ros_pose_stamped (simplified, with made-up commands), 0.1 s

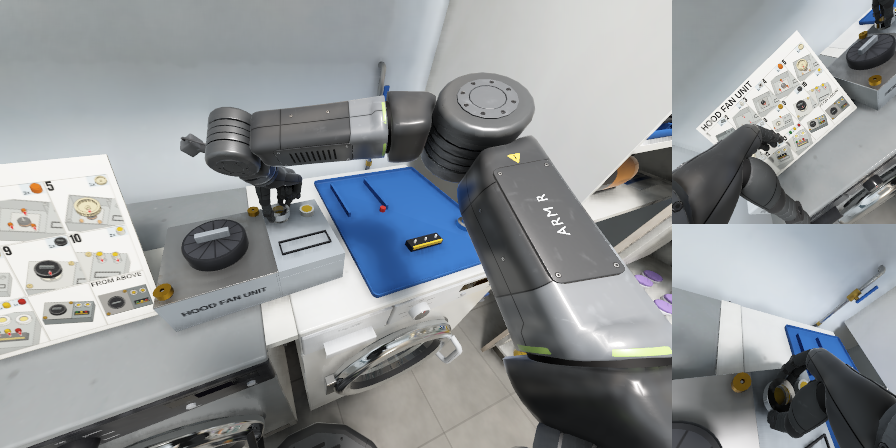R 565 -55 118, 0 0 -100, 80 -60 0, 43, tips 15 16 125, 24 74 125, 6 75 125, -10 43 56, -22 42 51. L 332 422 204, 0 0 -100, -100 9 0, 96, tips 15 12 123, 21 -106 124, 4 -106 125, -13 -107 122, -28 -104 102. Base. Head -20 35. Camera 142 -28 445, 69 -28 -67, -34 -94 5
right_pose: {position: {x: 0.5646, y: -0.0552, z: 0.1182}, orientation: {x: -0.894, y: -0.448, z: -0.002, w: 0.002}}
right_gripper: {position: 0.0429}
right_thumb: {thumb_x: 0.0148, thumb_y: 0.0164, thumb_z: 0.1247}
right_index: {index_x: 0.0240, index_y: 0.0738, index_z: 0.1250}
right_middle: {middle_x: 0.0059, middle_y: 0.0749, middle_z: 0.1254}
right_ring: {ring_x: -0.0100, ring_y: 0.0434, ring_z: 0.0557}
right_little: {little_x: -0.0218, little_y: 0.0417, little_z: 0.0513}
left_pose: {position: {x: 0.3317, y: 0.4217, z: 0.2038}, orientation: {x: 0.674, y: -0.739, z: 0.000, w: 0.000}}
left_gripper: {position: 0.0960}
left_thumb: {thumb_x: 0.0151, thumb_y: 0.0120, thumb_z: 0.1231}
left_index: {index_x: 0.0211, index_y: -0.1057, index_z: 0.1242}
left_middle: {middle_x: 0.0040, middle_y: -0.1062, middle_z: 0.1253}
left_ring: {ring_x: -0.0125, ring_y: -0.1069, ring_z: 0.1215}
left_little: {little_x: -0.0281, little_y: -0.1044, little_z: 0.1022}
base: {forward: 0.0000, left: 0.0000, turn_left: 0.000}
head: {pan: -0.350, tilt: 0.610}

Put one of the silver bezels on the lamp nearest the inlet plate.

right_pose: {position: {x: 0.5650, y: -0.0551, z: 0.1143}, orientation: {x: -0.894, y: -0.448, z: -0.002, w: 0.002}}
right_gripper: {position: 0.0280}
right_thumb: {thumb_x: 0.0154, thumb_y: 0.0259, thumb_z: 0.1237}
right_index: {index_x: 0.0229, index_y: 0.0701, index_z: 0.1246}
right_middle: {middle_x: 0.0058, middle_y: 0.0697, middle_z: 0.1244}
right_ring: {ring_x: -0.0103, ring_y: 0.0429, ring_z: 0.0558}
right_little: {little_x: -0.0211, little_y: 0.0408, little_z: 0.0521}
left_pose: {position: {x: 0.3316, y: 0.4218, z: 0.2039}, orientation: {x: 0.674, y: -0.739, z: 0.001, w: 0.000}}
base: {forward: 0.0000, left: -0.0001, turn_left: 0.000}
